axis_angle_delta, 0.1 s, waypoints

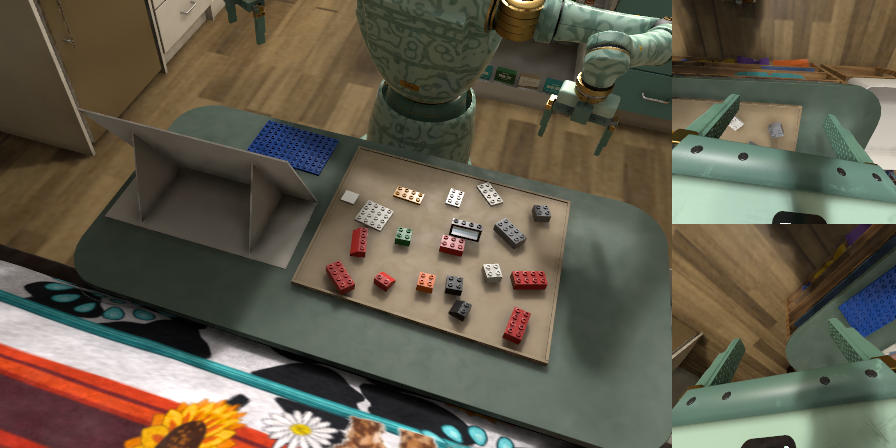R 455 -332 184, 0 0 -100, 35 94 0, 110. L 388 459 140, 0 0 -100, -1 100 0, 110. Base. Camera 1448 472 957, -56 -31 -77, -50 87 2

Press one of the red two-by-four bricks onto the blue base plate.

right position: 0.0 0.0 0.0; rotation: 0.39 0.14 0.91 0.8
base: 0.3 0.1 0.0
